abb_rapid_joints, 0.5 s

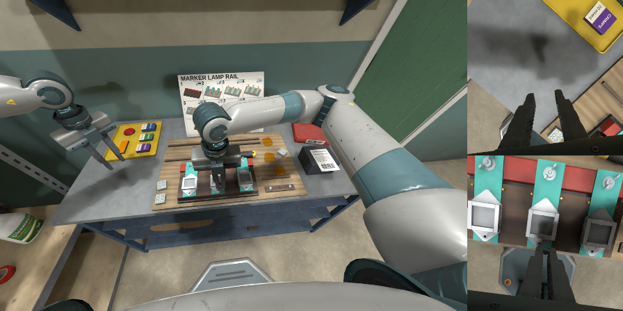R joints 85 15 -85 125 88 -96 110, 413 7 107, 0 -1 -100, 0 -100 1, 8. L joints 116 62 -117 117 -81 81 -77, 517 369 148, 0 0 -100, 78 -62 0, 33. Torso joints 633. Base. Camera 133 -6 575, 65 -7 -76, -11 -99 0
T_ROB_R: MoveAbsJ [85.0,15.0,-85.0,125.0,88.1,-96.2,109.8], vmax, fine, tool0;
T_ROB_R: g_MoveTo 8.2;
T_ROB_L: MoveAbsJ [116.3,62.3,-117.4,116.8,-81.1,81.4,-77.3], vmax, fine, tool0;
T_ROB_L: g_MoveTo 33.0;
Set_torso [633.1];
Set_base [0.0,0.0,0.0];

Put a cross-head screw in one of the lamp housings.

T_ROB_R: MoveAbsJ [83.0,13.5,-86.8,123.8,84.9,-95.2,110.0], vmax, fine, tool0;
T_ROB_R: g_MoveTo 7.0;
